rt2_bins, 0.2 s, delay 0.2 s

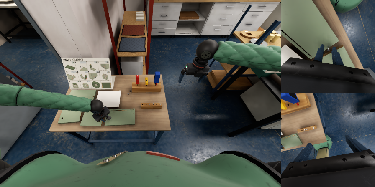R 577 -301 363, 0 0 -100, 0 -100 0, 110. L 459 279 47, 0 -1 -100, -68 73 0, 26. Base. Head 0 54. Camera 135 0 858, 58 0 -82, 0 -100 0

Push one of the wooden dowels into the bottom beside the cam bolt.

0 128 128 128 128 128 128 0 130 123 142 128 128 130 194 128 128 128 128 128
